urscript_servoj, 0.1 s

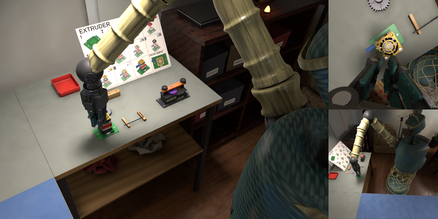R joints 144 19 13 109 -36 -43 -60, 712 -246 102, 0 -1 -100, -100 5 0, 14. Torso joints 556. Base. Camera 293 447 895, 17 -71 -68, -97 -26 2
servoj([2.5144, 0.3332, 0.2303, 1.8972, -0.6212, -0.7519, -1.0435])
rq_move(223)
set_torso([0.556])
set_base([0.000, 0.000, 0.0000])

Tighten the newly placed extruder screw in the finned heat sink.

servoj([2.4939, 0.4437, 0.3171, 1.9154, -0.7755, -0.8133, -1.4333])
set_base([0.000, 0.000, -0.0003])
